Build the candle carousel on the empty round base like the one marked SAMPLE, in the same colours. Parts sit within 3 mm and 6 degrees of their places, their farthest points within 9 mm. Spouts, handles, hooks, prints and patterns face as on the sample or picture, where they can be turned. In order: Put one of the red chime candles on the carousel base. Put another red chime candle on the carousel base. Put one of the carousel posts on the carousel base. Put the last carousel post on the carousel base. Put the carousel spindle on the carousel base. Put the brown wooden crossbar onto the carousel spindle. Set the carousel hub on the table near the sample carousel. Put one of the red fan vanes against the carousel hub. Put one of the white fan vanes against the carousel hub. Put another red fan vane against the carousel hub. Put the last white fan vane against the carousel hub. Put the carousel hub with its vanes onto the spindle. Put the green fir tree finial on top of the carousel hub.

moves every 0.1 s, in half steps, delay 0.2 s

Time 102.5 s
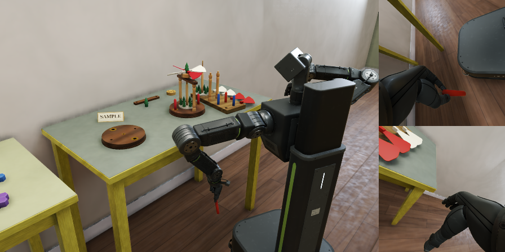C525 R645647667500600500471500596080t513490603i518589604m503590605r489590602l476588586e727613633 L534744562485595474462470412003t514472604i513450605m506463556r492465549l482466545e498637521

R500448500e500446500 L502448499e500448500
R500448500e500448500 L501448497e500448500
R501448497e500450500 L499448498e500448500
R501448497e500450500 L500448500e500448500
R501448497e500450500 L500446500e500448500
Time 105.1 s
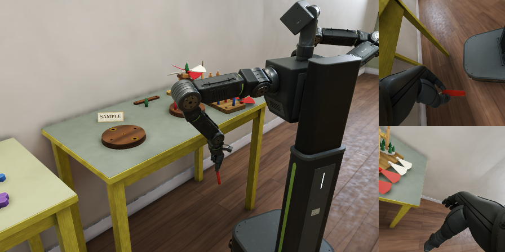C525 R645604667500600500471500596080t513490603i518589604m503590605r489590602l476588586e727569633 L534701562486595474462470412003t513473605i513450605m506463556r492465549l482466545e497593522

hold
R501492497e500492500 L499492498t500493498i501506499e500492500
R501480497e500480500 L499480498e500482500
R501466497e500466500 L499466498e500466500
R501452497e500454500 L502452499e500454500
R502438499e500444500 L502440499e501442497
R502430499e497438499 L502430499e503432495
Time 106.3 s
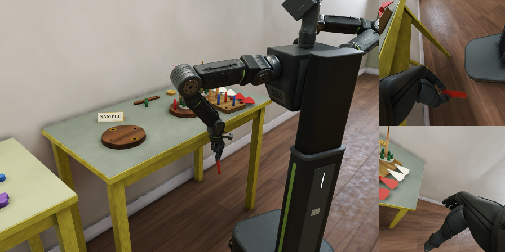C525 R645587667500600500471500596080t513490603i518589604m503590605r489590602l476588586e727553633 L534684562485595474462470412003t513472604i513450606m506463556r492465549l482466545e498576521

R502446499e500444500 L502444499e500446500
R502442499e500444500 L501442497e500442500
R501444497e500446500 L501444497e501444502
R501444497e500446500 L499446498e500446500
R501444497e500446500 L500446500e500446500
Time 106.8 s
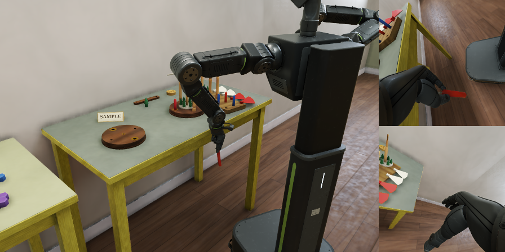C525 R645575667500600500471500596080t513490603i518589604m503590605r489590602l476588586e727541633 L534672562485595474462470412003t513472604i513450606m506463556r492465549l482466545e498565521

R501444497e500446500 L500444500e500446500
R501446497e500446500 L502446499e500446500
R501448497e500446500 L502446499e500448500
R501450497e501448502 L502450499e499450503
R502456499e501450502 L501456497e497456505
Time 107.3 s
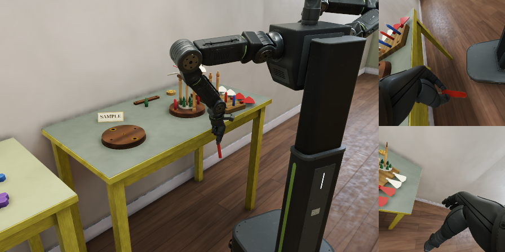C525 R645565667500600500471500596080t513490603i518589604m503590605r489590602l476588586e727530633 L534662562486595474462470412003t513472604i513450606m506463556r492465549l482466545e498554521

R502468499e501462502 L501468497e497466505
hold
hold
hold
hold
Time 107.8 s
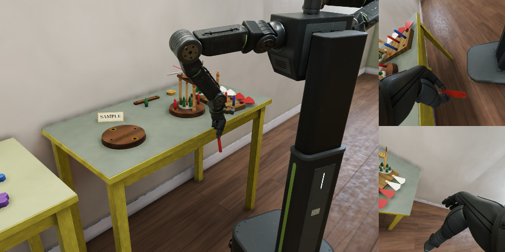C525 R645559667500600500471500596080t513490603i518589604m503590605r489590602l476588586e727524633 L534656562486595474462470412003t513472604i513450606m506463556r492465549l482466545e497548522

L492490500501496502500
L480482502502490506500
L460470506504478507500
R501498497 L442458508505470511500
L423450507506462513500t502494498i501507498
L408446506507458515500
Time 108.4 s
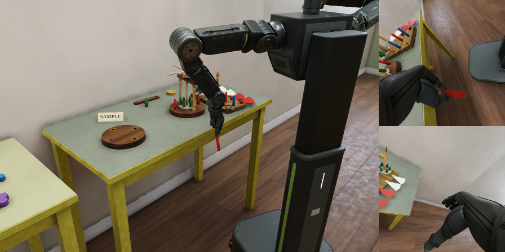C525 R645559667500600500471500596080t513490603i518589604m503590605r489590602l476588586e727524633 L530653563485595474469470410003t513472604i513450606m506463556r492465549l482466545e498544520

L398446502509456514500
L393448498509454514500
L389450494509454514500
L386452491509454516500
L384454490509454516500
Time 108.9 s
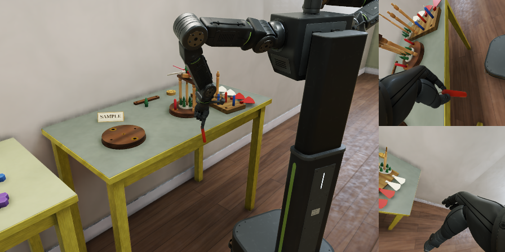C525 R645559667500600500471500596080t513490603i518589604m503590605r489590602l476588586e727524633 L510643564484595474500473404003t514472604i514450606m506463556r492465549l482466545e503532513

L381456488507454517500
L379460487507454517500
L378462485507454517500
L375464482509454516500
L375466480509454516500
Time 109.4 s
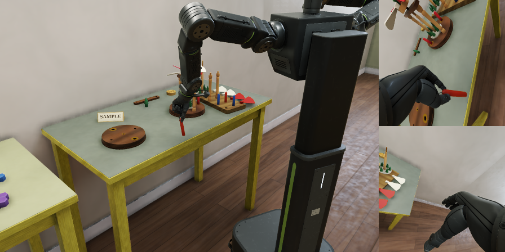C525 R645559667500600500471500596080t513490603i518589604m503590605r489590602l476588586e727524633 L486634562483595473533480408003t514472604i514450606m506463556r492465549l482466545e507526510

L372470479509456516500
L372474479507456517500t499494499
L374478478507456517500
L378484479509458516500
L394494481510462514500
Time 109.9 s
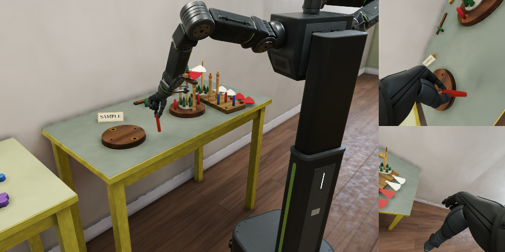C525 R645559667500600500471500596080t513490603i518589604m503590605r489590602l476588586e727524633 L461628558482595473562490422003t513472604i514450606m506463556r492465549l482466545e506527511

L412504481510468512500
L441516487509478508500
L466528492508486504500
L486532496
L497530499
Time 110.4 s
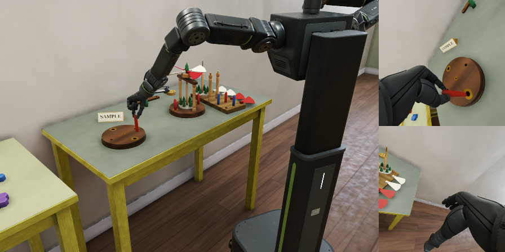C525 R645559667500600500471500596080t513490603i518589604m503590605r489590602l476588586e727524633 L442629554481595475579499438003t513472605i514450606m506463556r492465549l482466545e503533513

L502520499
L502510499501500502500
hold
hold
Lt502494498
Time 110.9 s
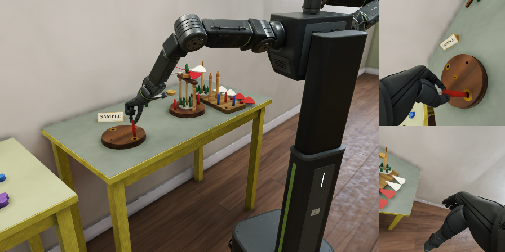C525 R645559667500600500471500596080t513490603i518589604m503590605r489590602l476588586e727524633 L440634554481595476580501440003t513472605i514450606m506463556r492465549l482466545e502536514

hold
hold
hold
L504498499
hold
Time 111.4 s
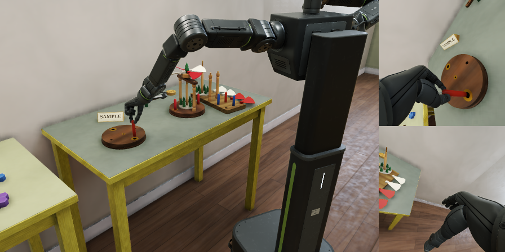C525 R645559667500600500471500596080t513490603i518589604m503590605r489590602l476588586e727524633 L440634554480595476580501440003t514472604i514450606m506463556r492465549l482466545e502536514

hold
L503498497
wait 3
L501502497t500494498i501508497
L501508497
L501510497
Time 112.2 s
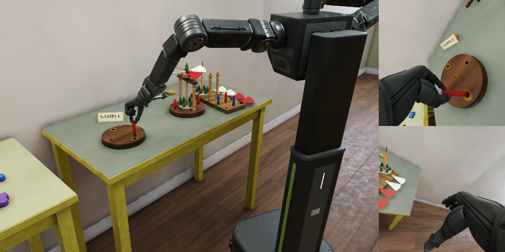C525 R645559667500600500471500596080t513490603i518589604m503590605r489590602l476588586e727524633 L440634554480595476580501440003t514472604i514450606m506463556r492465549l482466545e502536514

L501510497
L502510499t500493498i501506498
L504510499
L504510499
L502510499
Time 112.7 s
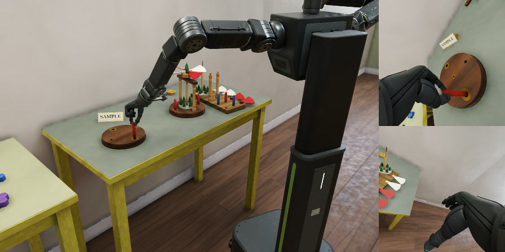C525 R645559667500600500471500596080t513490603i518589604m503590605r489590602l476588586e727524633 L440636554481595476580501440003t513473604i514450605m506463556r492465549l482466545e501538515

L502512499
L502512499
hold
hold
hold
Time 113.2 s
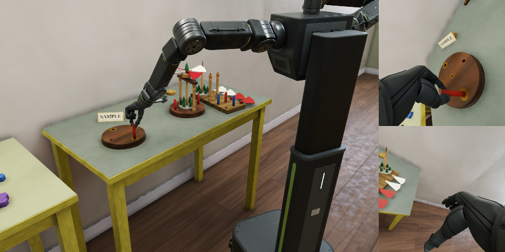C525 R645559667500600500471500596080t513490603i518589604m503590605r489590602l476588586e727524633 L441638554480595476580501440003t513472604i514450605m506463556r492465549l482466545e501539515

hold
L502504499t502490497i501511497l500499499
L502508499497500499500t502485495i502515494m500499498r499500499
L502514499r499499498l500499498
L501518502
L500522500498500501500t503485495m500500498
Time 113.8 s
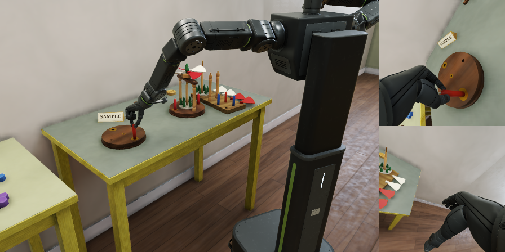C525 R645559667500600500471500596080t513490603i518589604m503590605r489590602l476588586e727524633 L441639554481595476580501440003t512472604i513451605m506462555r491464548l482465544e500540516

L500524500
hold
hold
hold
L501506497
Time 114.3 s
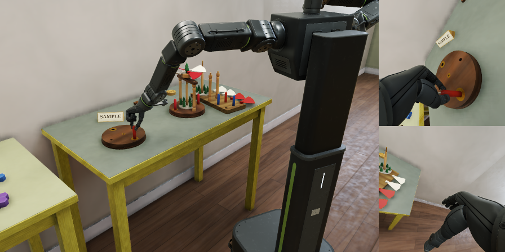C525 R645559667500600500471500596080t513490603i518589604m503590605r489590602l476588586e727524633 L441642554480595475580501440003t512472604i513451605m506462553r491464548l482465543e500542517

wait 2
L501502497
L501498497t503489497i502511497
Lt501496499i501504499
L501498497t500501500i500499500
L501498497
Lt500502500i500498500
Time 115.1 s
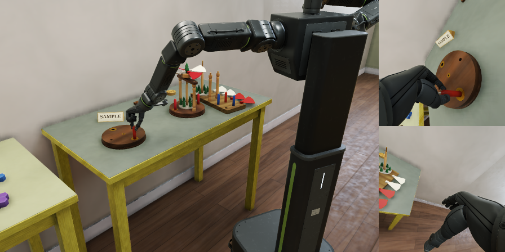C525 R645559667500600500471500596080t513490603i518589604m503590605r489590602l476588586e727524633 L441642554480595475580501440004t513473604i513450606m506462553r491464548l482465543e500541517

Lt500502500i500498500
Lt500506500i500494500m500500501r500501501l500500501
Lt500505500i499494500m500500502r500502503l500501503
Lm500502506r500501502
Lm500501507r500501505l501502503
Li500499500m500501506l501501503
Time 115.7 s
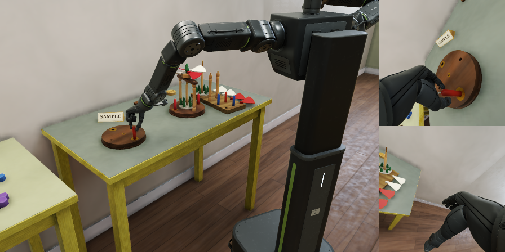C525 R645559667500600500471500596080t513490603i518589604m503590605r489590602l476588586e727524633 L441642554480595475580500440014t512479604i513443605m506463555r491466550l481466546e500541517

Lm500500502r500500504
Lm499500502r500500502
Lr500500502l500500502
hold
Lm500499501
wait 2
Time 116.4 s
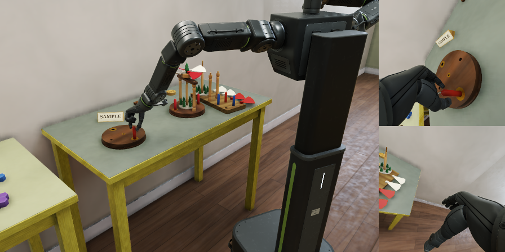C525 R645559667500600500471500596080t513490603i518589604m503590605r489590602l476588586e727524633 L441642554480595475580500440015t512480604i513441606m505464562r491466556l482467550e500541517

L502484499
L502470499t500502500i500498500
L508458504
L516454512
L537460532502504499500
L560468553503506497500
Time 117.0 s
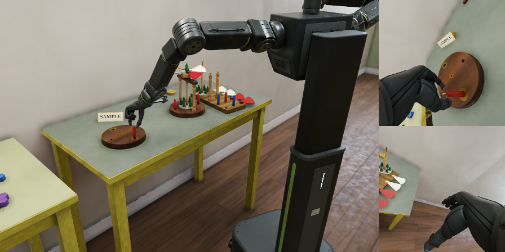C525 R645559667500600500471500596080t513490603i518589604m503590605r489590602l476588586e727524633 L441636555480595475580501440017t512481604i513440606m505463562r491466556l482467550e501538515

L584476575503508497500
L599482589505508496500
L609488596505510496500
L614492597506510494500
L616496596506512494500
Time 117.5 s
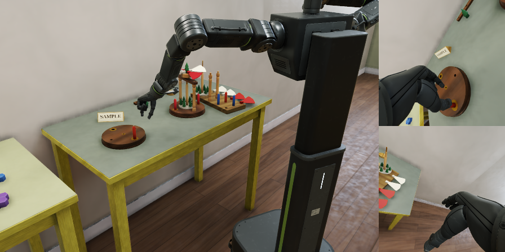C525 R645559667500600500471500596080t513490603i518589604m503590605r489590602l476588586e727523633 L457632570481596478577501436018t512482604i513439606m505463562r491466556l482467550e502536514

L617498596506512494500
L618500591506516494500
L621502588506518494500
L624506583506520492500
L627508578508524491500
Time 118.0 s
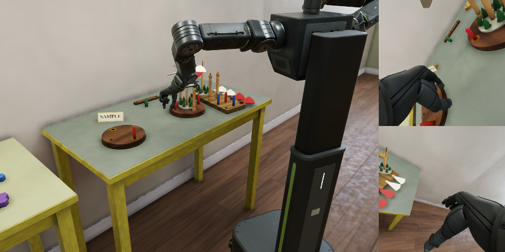C525 R645559667500600500471500596080t513490603i518589604m503590605r489590602l476588586e727524633 L480631589483597483571501429018t512482604i513439606m505463562r491466556l482467550e498542520

L629510573508528491500
L631510571507534489500
L631508573507536489500
L627506578507538487500
L619502587507538487500e491560578
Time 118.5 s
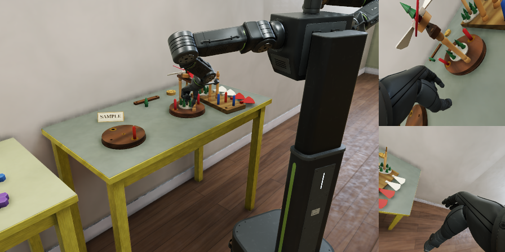C525 R645559667500600500471500596080t513490603i518589604m503590605r489590602l476588586e727524633 L506634605486599491555500417018t512482604i513439606m505463562r491466556l482467550e495553530

L609496596507534487500
L602490607505532490500
L594486613505528490500
L589484619503526491500
L585482620503522491500e519542622
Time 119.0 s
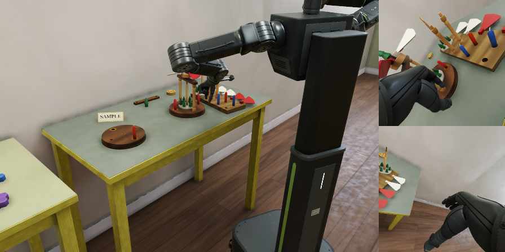C525 R645559667500600500471500596080t513490603i518589604m503590605r489590602l476588586e727524633 L528633625492600497534500406018t512482604i513439606m505463562r491466556l482467550e494566548

L582480623504520492500e526536624
L580482624504520492500e532528624
L572484618502518493500e538522616
L565490610502516493500e541518605
L552496588503512495500
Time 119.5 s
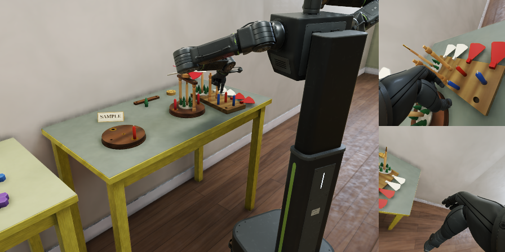C525 R645559667500600500471500596080t513490603i518589604m503590605r489590602l476588586e727524633 L544630650497600499520500402018t512482604i513439606m505463562r491466556l482467550e499573573

L540506567503508497500
L523514539
L510522518502502499500
hold
hold
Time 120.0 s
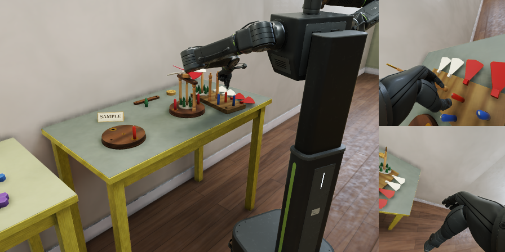C525 R645559667500600500471500596080t513490603i518589604m503590605r489590602l476588586e727524633 L552632664500600500514500401018t512482604i513439606m505463562r491466556l482467550e505576585

L499504498
hold
hold
hold
hold
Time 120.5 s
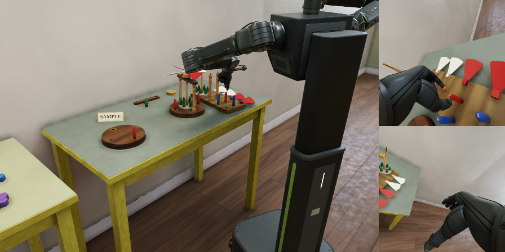C525 R645559667500600500471500596080t513490603i518589604m503590605r489590602l476588586e727524633 L552633664500600500514500401018t512482604i513439606m505463562r491466556l482467550e505577585

hold
L497498497
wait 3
L501514496
L501528496t500497500i500504500
L501540496i500504499
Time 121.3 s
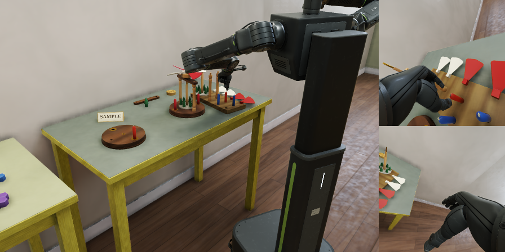C525 R645559667500600500471500596080t513490603i518589604m503590605r489590602l476588586e727524633 L552633664500600500514500401018t512482604i513439606m505463562r491466556l482467550e505577584

L499542496t500494499i500506499m500500498r500500498l501500498
L499538496t500496500i500504500m501500500r501500500l501500500
L499528496t500497500m500500501
L499516498t500498501i500503501m500500501r500500501l500500501
Lt500497500i500505500
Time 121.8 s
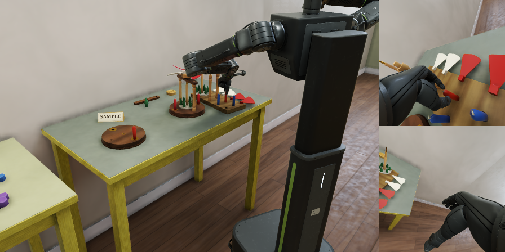C525 R645559667500600500471500596080t513490603i518589604m503590605r489590602l476588586e727524633 L552641664500600500514500401009t513476604i513446605m506463562r492466555l482467550e507581584

Lt500496500i500506500
Lt500495500i501507500
Lt500499500i500503499
Lt501494498i501507497m500500498r500500498l500500499
Li501506497m500500497l500500498
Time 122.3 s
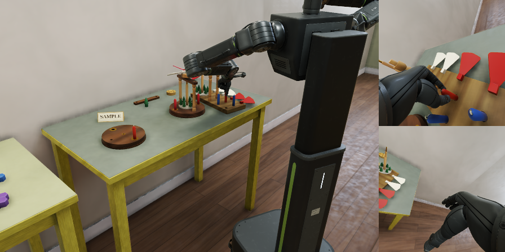C525 R645559667500600500471500596080t513490603i518589604m503590605r489590602l476588586e727524633 L552642664500600500514500401004t512474605i513450606m505463562r492466556l482467550e507581584

Lt501491498i501507498r500500497
Lm500500497l501500498
Lt500493498r500500498l501500498
L499492498i501508498m500500497r500500498
L499478498
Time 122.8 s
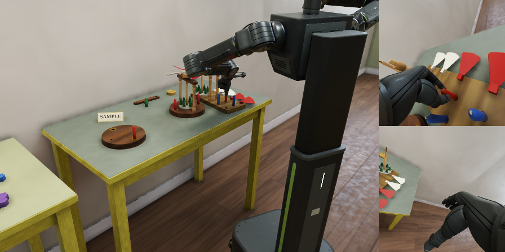C525 R645559667500600500471500596080t513490603i518589604m503590605r489590602l476588586e727524633 L552642664500600500514500401003t513473605i513451606m505463558r492466552l482467547e507581584

L499462498m500500498r500499498l500499499e490478503
L501448496
L500434492
L497420482499500498500
L490420468
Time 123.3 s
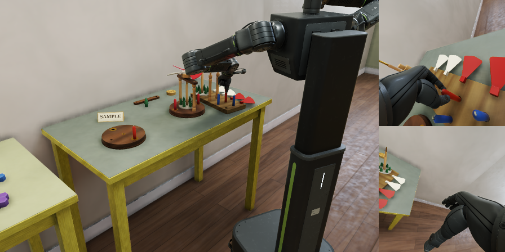C525 R645559667500600500471500596080t513490603i518589604m503590605r489590602l476588586e727524633 L552635663500600500514500401004t512473604i513451606m506463556r492465550l482466546e505577584

L484430448500498500500
L476456424500496500500
L464480398500494500500
L453506381500492500500e460474391
L444524373500490500500
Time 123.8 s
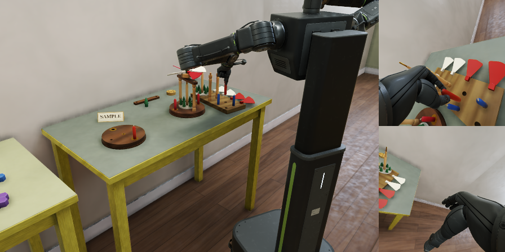C525 R645559667500600500471500596080t513490603i518589604m503590605r489590602l476588586e727524633 L548623653500600501516501401004t512473604i513451606m506463556r492465550l482466546e499571575

L437536371497488499500
L432540374497488499500
L424538381498486501500
L415536386498484501500
L404530393498480501500
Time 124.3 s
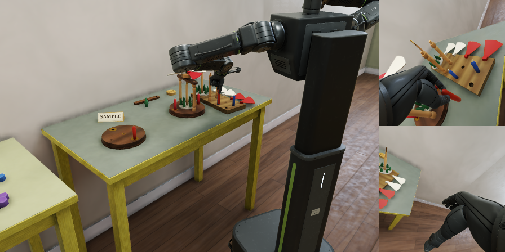C525 R645559667500600500471500596080t513490603i518589604m503590605r489590602l476588586e727524633 L536629628500600501523500403004t512473604i513451606m506463556r492465550l482466546e493565549

L395522398500476500500t502493499l500500499
L388512407500474500500
L380504416500472500500
L376496425498470501500
L371490433498468501500
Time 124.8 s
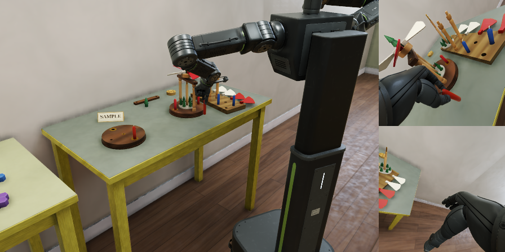C525 R645559667500600500471500596080t513490603i518589604m503590605r489590602l476588586e727524633 L514634608501600501539500408004t513474605i513451606m506463556r492465550l482466545e495551528

L368486438499468503500
L365484443501466502500
L365484448501464502500e516468470
L362482453500464500500e513480475
L362482455500462500500e507490489
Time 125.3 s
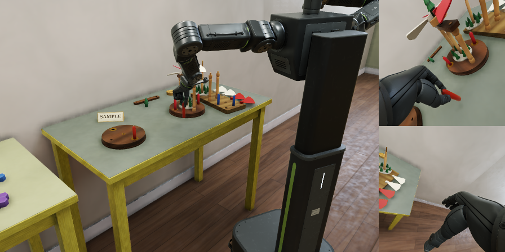C525 R645559667500600500471500596080t513490603i518589604m503590605r489590602l476588586e727524633 L488632596500600500559500419004t513474605i513451606m506463556r492465550l482466545e499540518

L361484457501460502500
L360484460501458502500t500492498
L361488463499458503500
L359490464499458503500
L359494464499456503500
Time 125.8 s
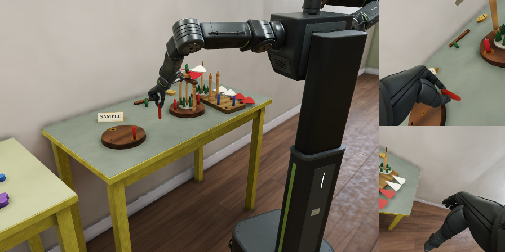C525 R645559667500600500471500596080t513490603i518589604m503590605r489590602l476588586e727524633 L459629588501600500578500438004t513473605i513451606m506463556r492465550l482466545e500539518

L360498466501456502500
L360502466501454502500
L362506467501454502500
L369510467498454501500
L382516471498458501500
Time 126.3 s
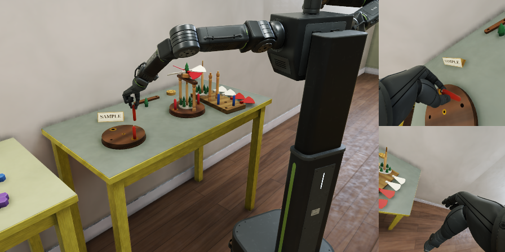C525 R645559667500600500471500596080t513490603i518589604m503590605r489590602l476588586e727524633 L430629581500600501594500465004t513473605i513451606m506463556r492465550l482466545e496546525

L404520480498466501500
L433524485499476503500
L464526490499486503500
L486522496499492503500
L497514499
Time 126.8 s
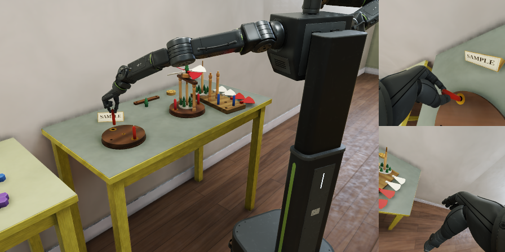C525 R644559667500600500471500596080t513490603i518589604m503590605r489590602l476588586e727524633 L411633577501600500599499486004t513473605i513451606m506463556r492465550l482466545e493558537

hold
hold
hold
hold
hold
hold
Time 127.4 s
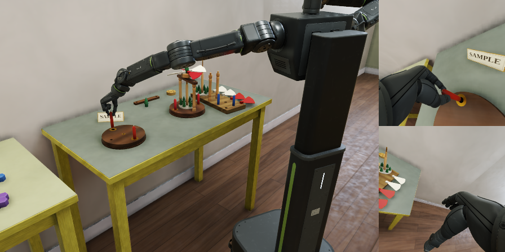C525 R645559667500600500471500596080t513490603i518589604m503590605r489590602l476588586e727524633 L411635577500600500599500488004t513473605i513451606m506463556r492465550l482466545e493560539

L504498499
L506496500
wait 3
L502498499
hold
hold
L502504499
L502508499
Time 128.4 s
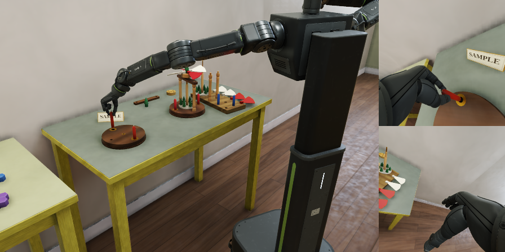C525 R645559667500600500471500596080t513490603i518589604m503590605r489590602l476588586e727524633 L411635577500600500599500488004t513473605i513451606m506463556r492465550l482466545e493559539

L502512499
L501510497
L501510497
L502508499
L502510499
